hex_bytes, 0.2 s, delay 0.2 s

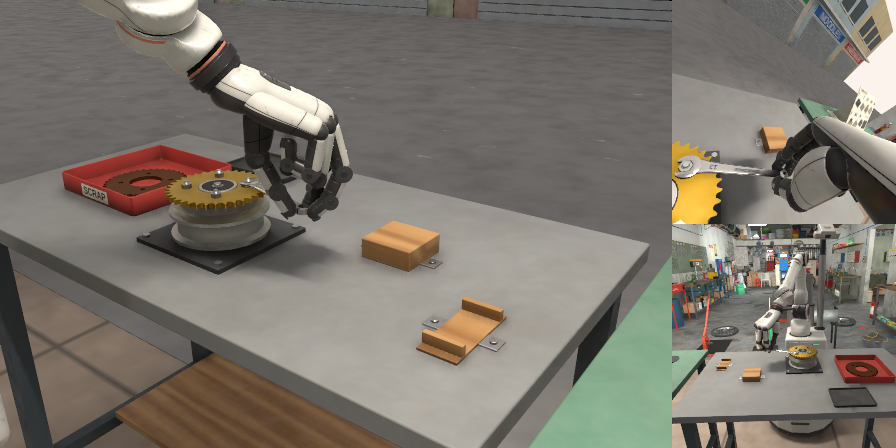R -53 310 800, 6 100 2, 99 -6 16, 8, tips 22 54 175, 35 81 179, 9 86 178, -14 61 80, -31 59 72. Base. Camera 409, -1 39 92, 100 1 0

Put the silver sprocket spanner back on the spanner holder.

7F17DE8047FE7F7840FFF800800800800800800800800800800800800800800800800800800
